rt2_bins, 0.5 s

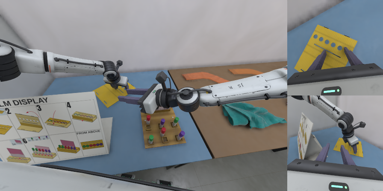R 424 133 179, 29 88 -37, 92 -36 -14, 47. L 620 237 20, 44 5 -90, -4 -100 -8, 78. Base. Head 8 48. Camera 148 11 498, 66 9 -74, 14 -99 0

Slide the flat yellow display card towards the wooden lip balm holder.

0 128 128 128 128 128 128 161 115 144 128 128 128 128 101 128 128 128 128 128
